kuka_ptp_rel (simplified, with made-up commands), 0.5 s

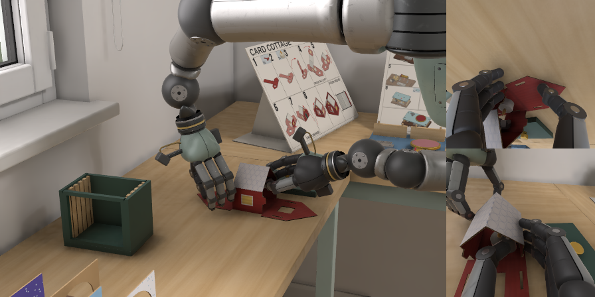R joints -17 5 -38 115 34 -27 68, 507 -39 42, 91 13 -39, 22 -96 18, 0, tips 0 -6 144, 23 6 146, 0 8 147, -23 6 146. L joints 88 6 -117 55 -69 29 -61, 577 65 27, -24 -12 -96, 91 -38 -18, 56, tips 0 38 145, 23 -36 147, 0 -36 147, -23 -36 147. Torso joints 725. Base. Camera -248 1003 550, 61 -72 -32, -77 -64 -1

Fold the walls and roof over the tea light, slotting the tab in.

R: PTP_REL {A1 0.31, A2 0.53, A3 -0.36, A4 1.07, A5 0.39, A6 -1.16, A7 0.63}
L: PTP_REL {A1 0.06, A2 0.12, A3 0.11, A4 0.25, A5 -0.02, A6 -0.13, A7 0.10}
L: GRIP(55.2)
